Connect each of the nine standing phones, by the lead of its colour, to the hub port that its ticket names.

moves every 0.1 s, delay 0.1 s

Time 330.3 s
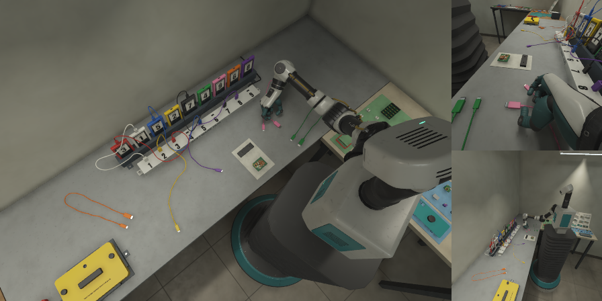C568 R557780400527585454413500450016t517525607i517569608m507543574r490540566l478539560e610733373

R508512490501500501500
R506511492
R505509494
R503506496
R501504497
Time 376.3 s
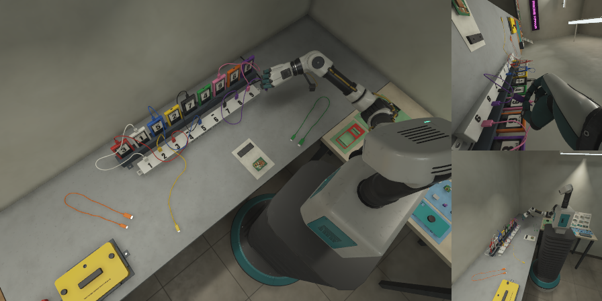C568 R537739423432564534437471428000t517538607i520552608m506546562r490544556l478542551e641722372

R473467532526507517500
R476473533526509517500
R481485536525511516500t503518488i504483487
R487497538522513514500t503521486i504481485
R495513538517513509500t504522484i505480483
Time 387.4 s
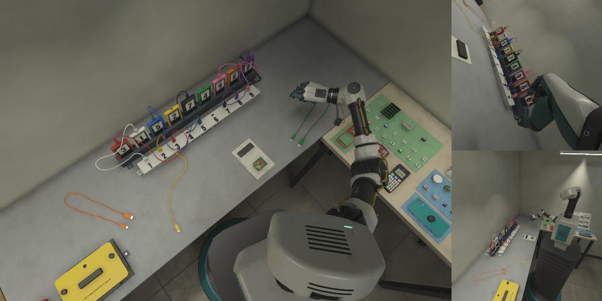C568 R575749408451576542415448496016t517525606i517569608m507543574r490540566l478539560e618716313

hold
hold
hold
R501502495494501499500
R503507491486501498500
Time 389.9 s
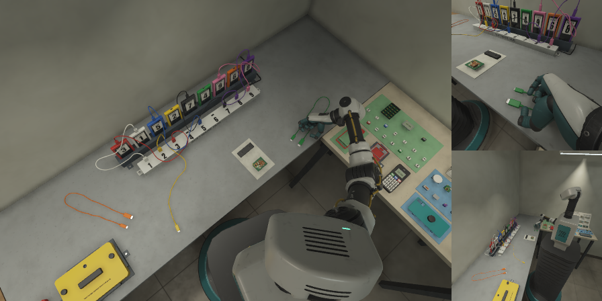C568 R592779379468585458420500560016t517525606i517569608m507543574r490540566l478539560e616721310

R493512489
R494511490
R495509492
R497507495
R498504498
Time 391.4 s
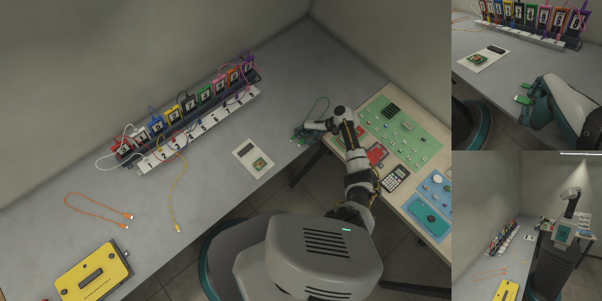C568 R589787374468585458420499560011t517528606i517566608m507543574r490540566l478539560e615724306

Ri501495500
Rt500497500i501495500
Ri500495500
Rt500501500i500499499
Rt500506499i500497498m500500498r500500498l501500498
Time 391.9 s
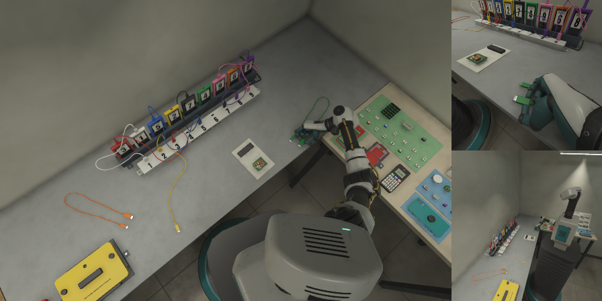C568 R588787374468585458420499560008t518528606i519559608m507543574r490540566l478539560e615725306

R500500498t501510497i501495496m500500497r500500497
Rt500509497i501493496m500500497l501500497
Rt500509497i501491496m500500497r500500497
Ri502490496m500500497r500500497l501500498
Rt500508496m500500497r500500497l501500498
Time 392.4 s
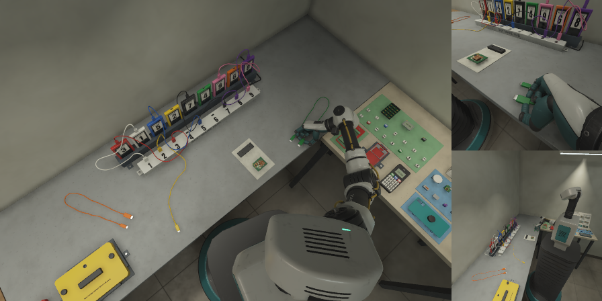C568 R588787374468585458420499560005t518532606i518560608m507544571r490540563l479539557e615725306

R499499499m500500497r500500497l500500498
R499497499
R499493499m500500497r500500497l500500498
R500488500t500506496i501491495m500500497l500501498
R502483503t500503498i501494497m500500497r500501498l500501498
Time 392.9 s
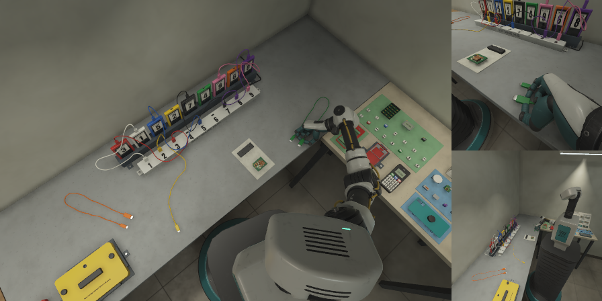C568 R588787374468585458420500560004t518532606i519560608m507544567r491540559l479539554e616724306

R505480506t499502498i500495497m500501498
R506480507l500501499
R505485506r499501499
R503490504
R501494502
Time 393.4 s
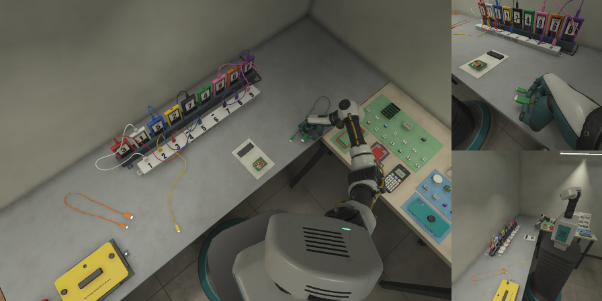C568 R591779377468585458420500560005t518532606i518560608m507545563r490541557l478541552e618721308

hold
hold
R496483503500499503500
R492466508501497506500
R488447513502495508500
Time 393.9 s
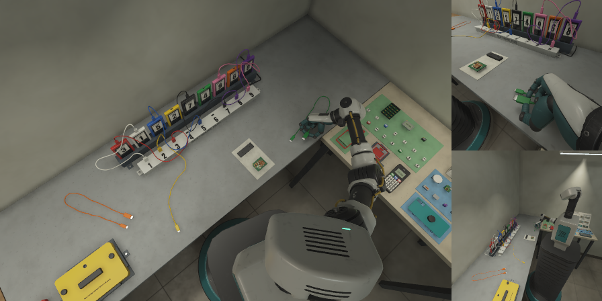C568 R591776378467584457420498559005t518532606i518560608m507545563r490541557l478541552e618720309

R484436514503494510500
R484429514504493511500
R484428513505493511500t500503498i501493497r500501499
R486427511506494511500t500504498i502492496
R488427509506495511500t500505498i502491496
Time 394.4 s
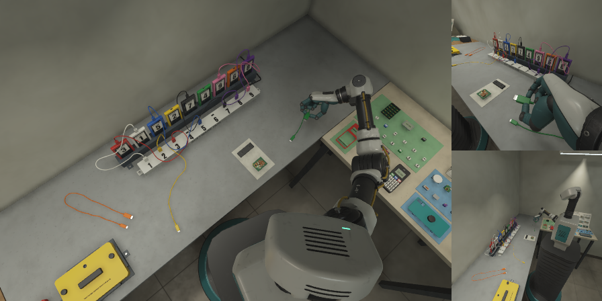C568 R583744386457580459415481550005t518532606i518560608m507545563r490542557l478541552e618711317

R490427507507495511500t500504498i502492496m500500499r500501499l500501499
R491426506508495511500t500505497
R492427503508496510500t500506496i501491495
R492426502508496511500t500507496i501490494
R493426500509497511500t500508496
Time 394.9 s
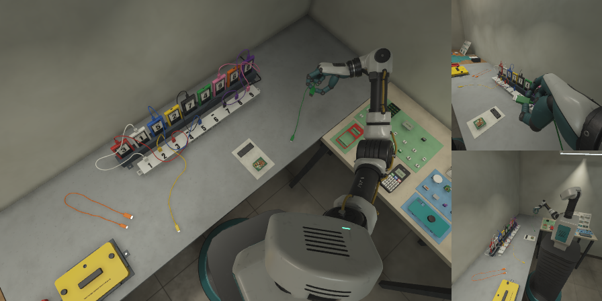C568 R578706391446576465417459538005t518532606i519560608m507545563r490543556l478542551e617699324

R494426498510497512500
R496425496510498512500
R498426494510498512500
R500427491510498512500
R501427489510498512500
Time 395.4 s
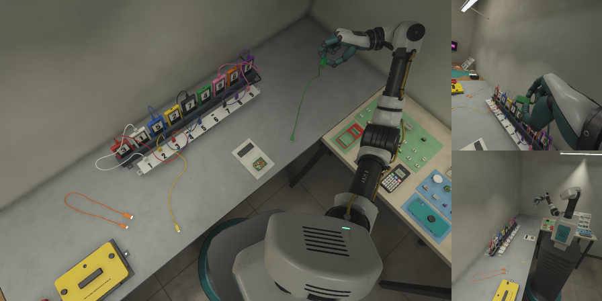C568 R576667391433569475426437525005t518532606i518560608m507545562r490543556l478542551e615686330

R502432487509498511500
R503438485508499510500
R504451486506499508500
R504465488504499505500
R501482493502500503500
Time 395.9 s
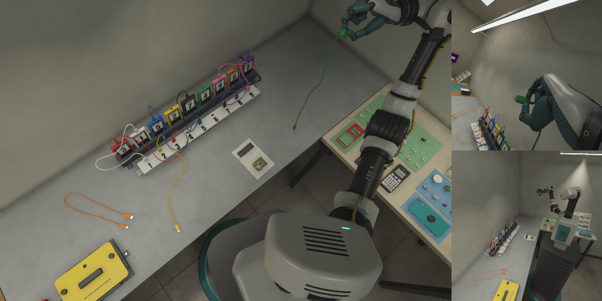C568 R577634385421559483439422512005t518532606i518560608m507545562r490543556l478542551e613673333

R499493497501500501500
Rt500505497i502492496
R499499498t499502498i501495497
hold
Rm500500501r500500501l501499501
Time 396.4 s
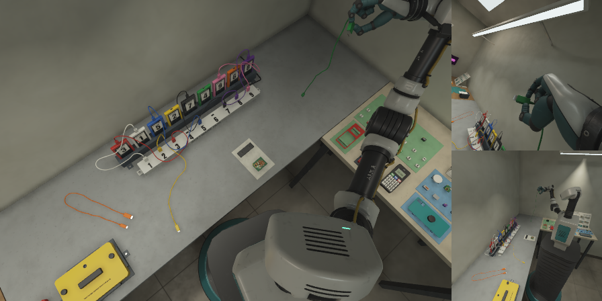C568 R578630384420558483440420510005t518532606i518560608m507545562r490543556l478542551e613671333

Ri501494497
B499503506
B498511520
B495521537
B493530551
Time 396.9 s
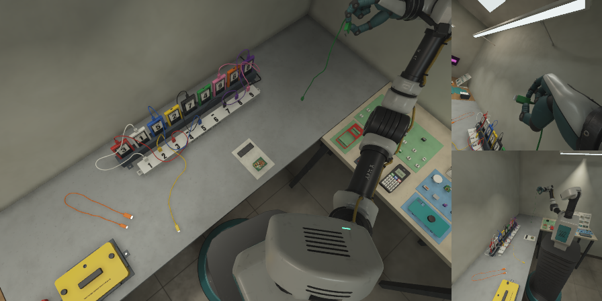C568 R574630385420557481441420508005t517532606i518560608m507545563r490543557l479541551e609671334

B492534559
B492534559
B493530553
B495522541
B497511522
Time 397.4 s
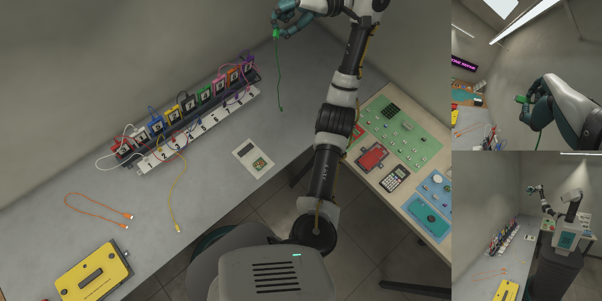C568 R526630378427558465439421495005t517532606i518560608m507545563r490543557l479541551e575671337

hold
hold
hold
hold
hold
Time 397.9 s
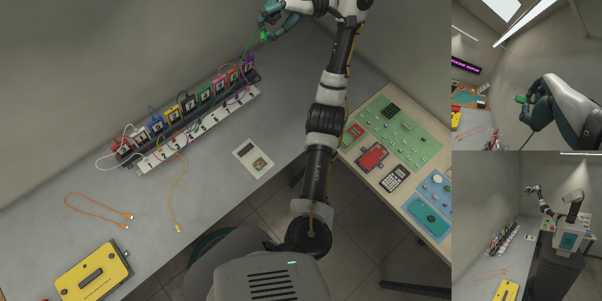C568 R522631378427557462440420494005t517532606i518560608m507545563r490543557l479541551e569671337

hold
hold
hold
hold
hold
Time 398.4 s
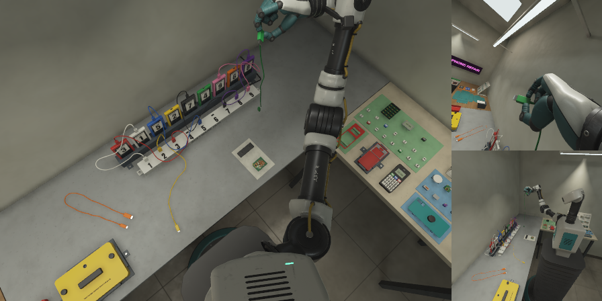C568 R520630377428558462440420493005t517532606i518560608m507545563r490543557l479541551e569671337

hold
hold
R494499490501498499500
R488500484502495498500
R482499477504493497500
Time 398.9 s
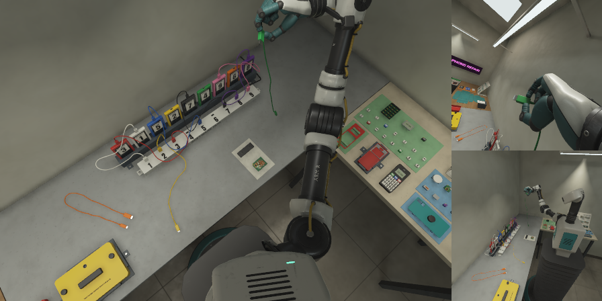C568 R520630376428558462440421492005t517532606i518560608m507545563r490543557l479541551e569672337

R478498473505492497500
R475498471505491497500
R472498471504491497500
R467499469504490497500
R463501465504489498500
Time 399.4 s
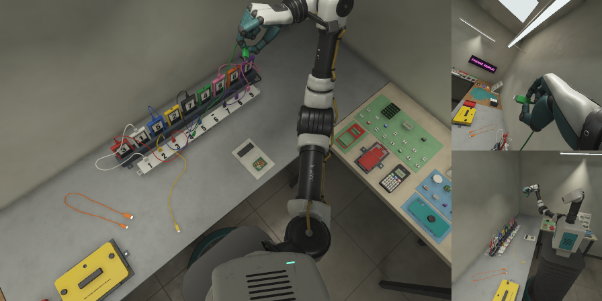C568 R507631362439566456438426476005t517532606i518560608m507545563r490543557l479541551e560676339

R460505458505488498500
R458507451505486497500
R457509445505485498500
R459512442505484499500t499503498i501493497
R470519444504484500500t500504498i502492496r500500499
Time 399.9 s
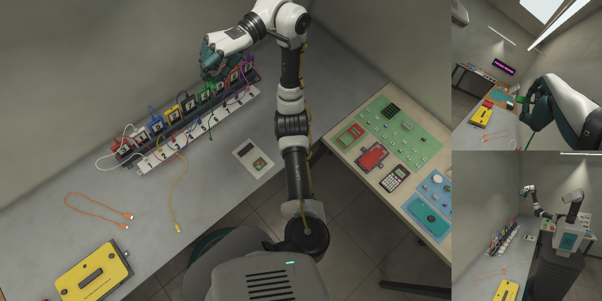C568 R488635340452572450442431457005t517532606i518560608m507545563r490543557l479541551e546682339

R482524449502485500500t500505497i502491495
R496527459501487499500t500506497i502490495m500500499l500501499
R505527470501490499500t500507496i502489494
R508527479501492499500
R508529483500492499500
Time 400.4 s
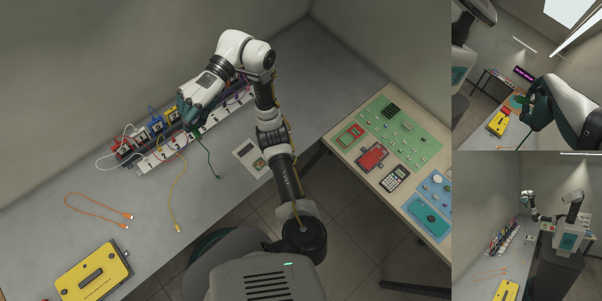C568 R481648317466575443454434441005t517532606i519560608m507545563r490543556l478542551e538695335

R508534489499493498500
R510540496499495498500t500504497i500492496
R514543506t500503498i500493497
R518545513500501500500t500502498i500494497
R518542518501504500500
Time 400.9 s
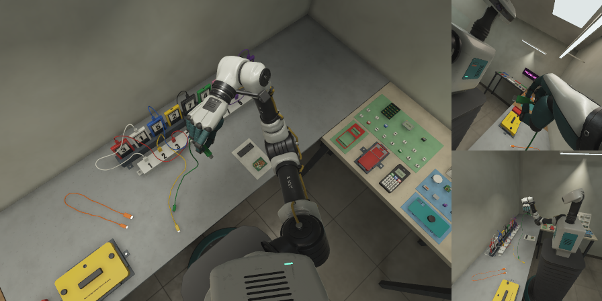C568 R486667314474575439459434437005t517532606i519560609m507545562r490543556l478542551e548708331

R516539521503505500500
R513535524505506501500t500503498i501493496
R510536526506507502500
R507539531509509503500t500502499i501494497
R502542536512510505500m500500501
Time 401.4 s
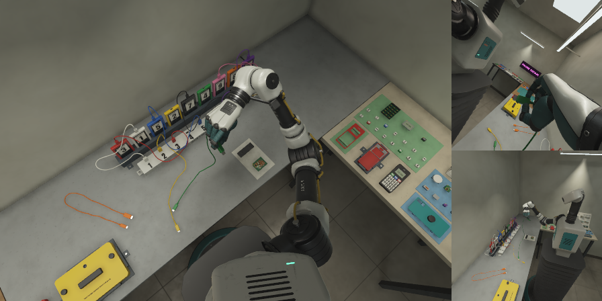C568 R494689326467577446454436438005t518532606i519560608m507545562r490543556l478542551e567711326

R492546540515512507500t500504498i501493496
R483549542517513509500t500505497i501492496
R474550541519513510500t500506497i501491495
R468552539521514510500t500507496m500500499
R465552537522514509500t500508496i502490494
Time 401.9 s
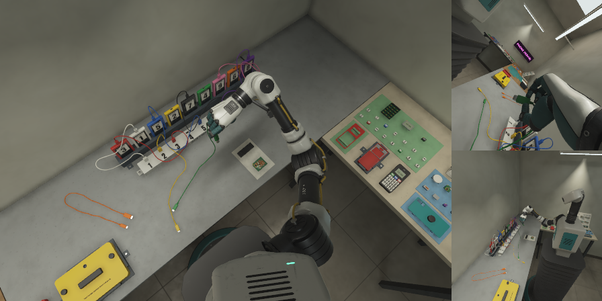C568 R488715349447581476448447433005t518532606i518560608m507545563r490543556l478542551e569717322

R465553536523514509500
R466550533524513508500
R467547531524513506500
R471540527523511505500
R476534521521510504500
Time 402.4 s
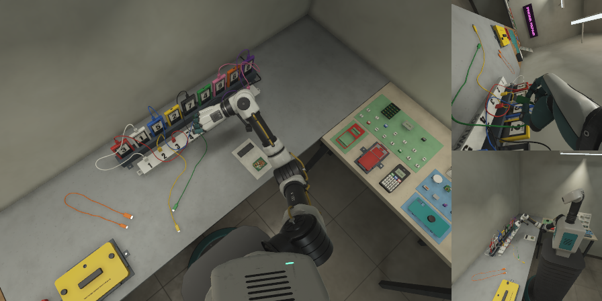C568 R471742370435573521438466429005t517532606i519560608m507545562r490543556l478542551e555731313

R481529514519508502500
R483526509518506500500
R485525506516505499500
R486525504513505499500
R487523504511505499500t500507496i501490495
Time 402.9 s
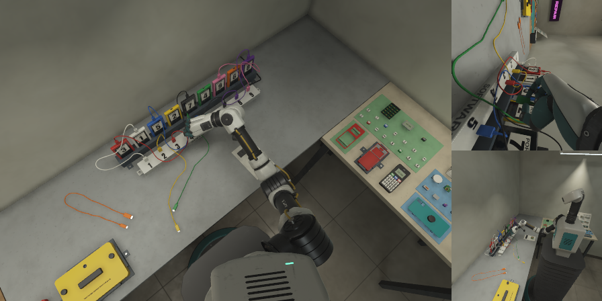C568 R461758379438559551430488429005t517532606i519560608m507545562r490543556l478542551e545738305

R489519504509504499500t500508496
R493512503506503500500t500507496
R496507501503502500500t500504497i502493496
R499502500t500502498i501494497
Rm500500501
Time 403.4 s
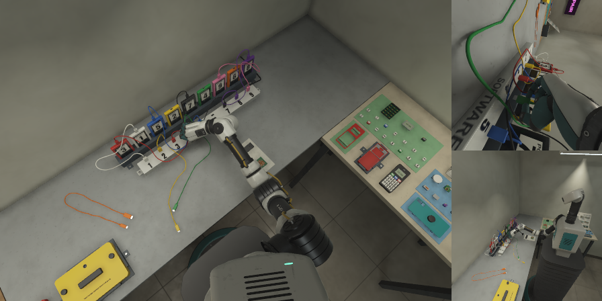C568 R457768382442552563426498433005t517532606i518560609m507545562r490543556l478542551e540741300

Rl500499501
Rr500500501
hold
R498497500
R496497503501500501500
R495498505
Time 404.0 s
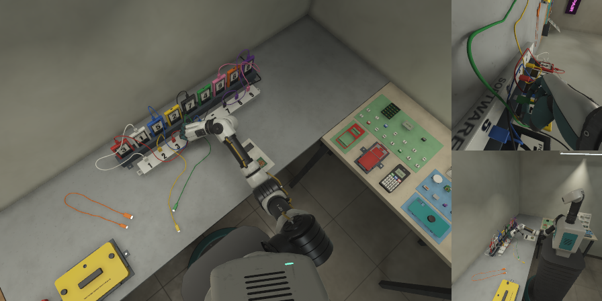C568 R456768382442552563426499433005t518532606i518560609m507545563r490543557l478541552e539740301

R493499507
R493501507t500504498
R495504504
R498504500
R501502498
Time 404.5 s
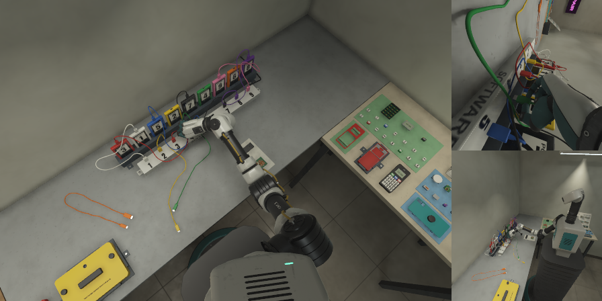C568 R454769386442551563426498433005t518532606i518560609m507545563r490543557l478541552e536738303

R503500495
R505499493
R507499491
R507498490
R507498489
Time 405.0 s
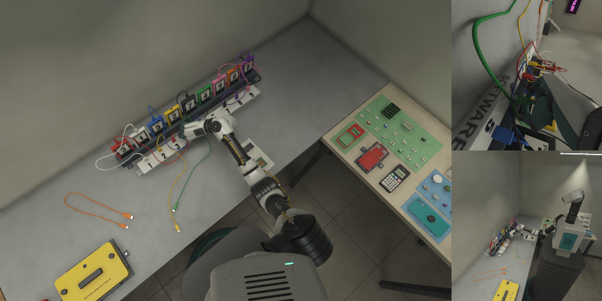C568 R455770384442551563426499433005t518532606i518560609m507545563r490543557l478541552e538740301

R506498491
R505498493
hold
R500498499
R497496502
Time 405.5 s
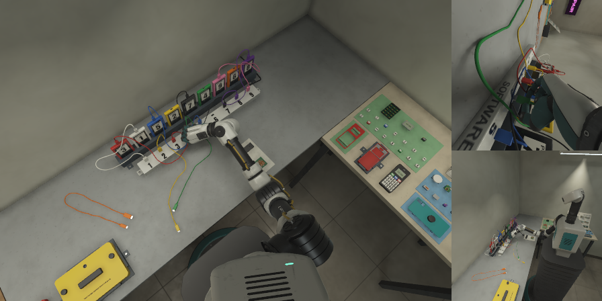C568 R458770380442551563426498433005t518532606i518560609m507545563r490543557l478541552e542742298

R495494504
R496494503
R497495502
hold
hold
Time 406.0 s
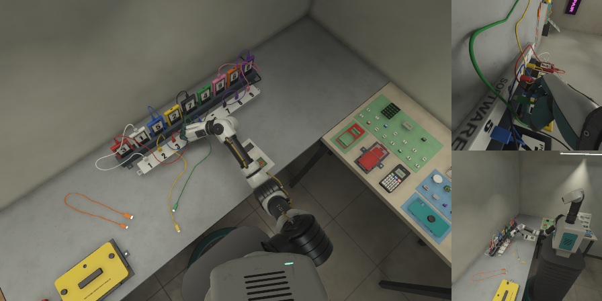C568 R457769382442551563426499433005t518532606i518560609m507545563r490543557l478541552e540741300

hold
R500501498
R500503498
R500504498499500500500
R500503499
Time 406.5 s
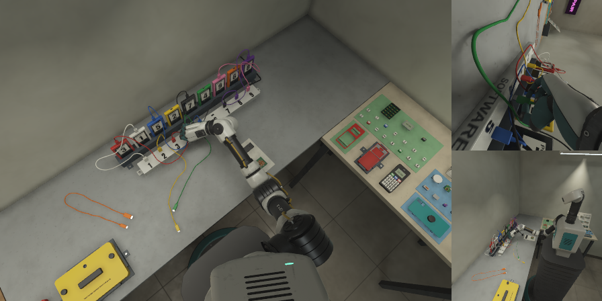C568 R457770382442551563426498433005t518532606i518560609m507545563r490543557l478541552e539741300

R500502499
R500502499
R500502498
Ri501493497
Rt501505497i502492496
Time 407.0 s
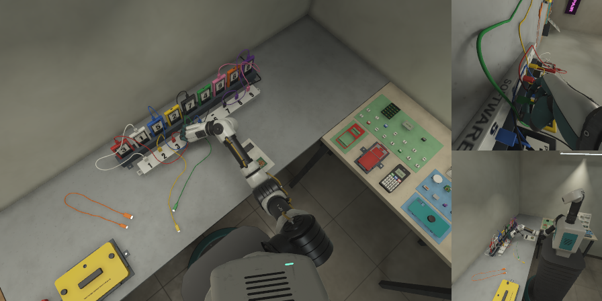C568 R457771382442552563426498433005t517532606i518560609m507545563r490543557l478541552e539741300

Rt501506497i502491496r499501499
Rt501507496i502490495
Rt501508496
Rt501509496i501488494m500500499l501501499
Ri502488494
Rt502516492i504483490m500500501r500499501l501500500
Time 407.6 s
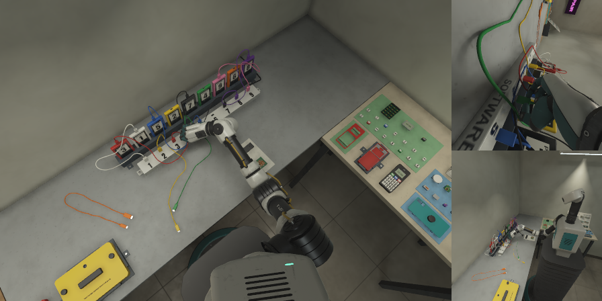C568 R457771382442552563426498433005t517532606i518560609m507545563r489543556l478541551e539741300

R501502499499500501500t504524485i506476483
R501503499498500503500t504526483i506474481m500500501
R501505500497501504500m500500499r500501499
R501507500496500504500
R501509500496500504500i506474480
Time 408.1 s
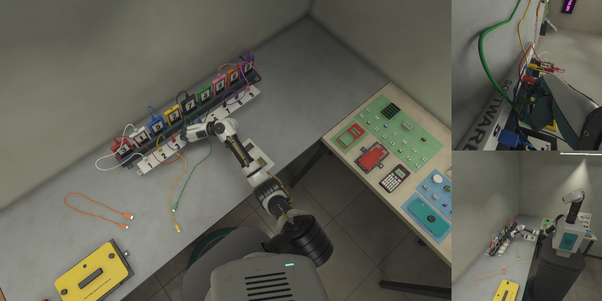C568 R457772382440551562426493433004t516533606i518560609m507545564r490543557l478541551e540740301

R501510500497500503500
R502511499498500501500
R501510499
R501507499
R501506499
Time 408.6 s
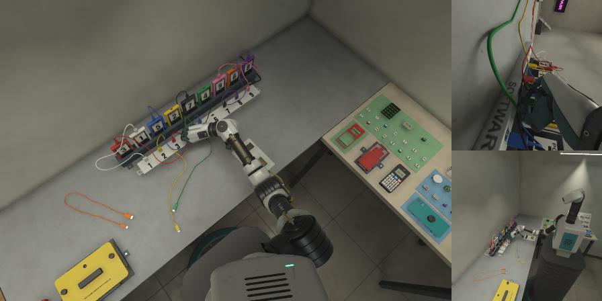C568 R457774382438550560426487434004t515533606i518561609m507545563r490543556l478541551e541740302

hold
hold
R500502499500500500500t506525484
R500498499t505519489i504480486m500500502r500499501l500500501
R499498499t503506497i501493494m500499507r500499503l500499503
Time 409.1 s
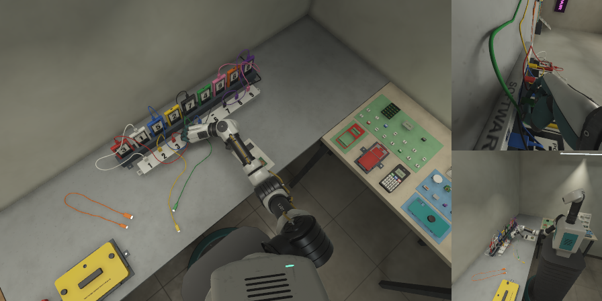C568 R457775382437550560426487434004t515533606i518560609m507545563r490543556l478541551e541740302

R499497499t502496500i499504498m500500508r500498508l500499505
R499495499502500499500t502494500i499506498m499501507r500498507l500499504
R498492499502501497500t502493501i499507500m499500506
R498490499502502496500t501496500m500500502r500499503l500500502
R499490499502502497500t500499500i500501500m500500502r500500502
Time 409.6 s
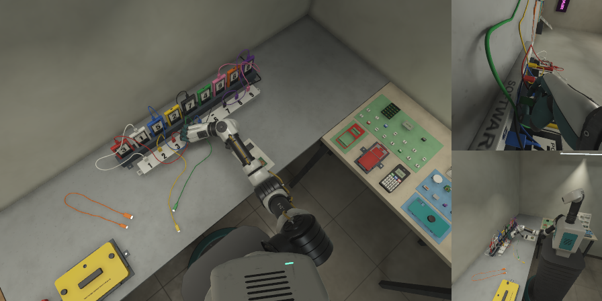C568 R456773383439551561426489434012t517528606i517566607m506544572r490541564l478540556e540740301

R499490500503502497500t500501500i500499500m500500501
R499490500503502497500l501500501
R499490500502502496500
R499490500502502496500
Rl500499501
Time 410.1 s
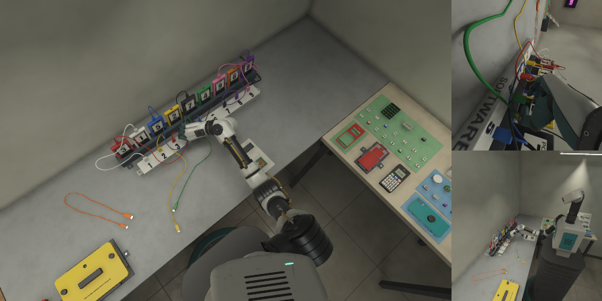C568 R456769383444552565423497437013t518528607i517567608m506544574r490540566l478540558e539741299

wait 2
Rl501500501
hold
R500498498501500501500t500505500i501495500
R501499498501500503500
R502500498500500504500i501495500
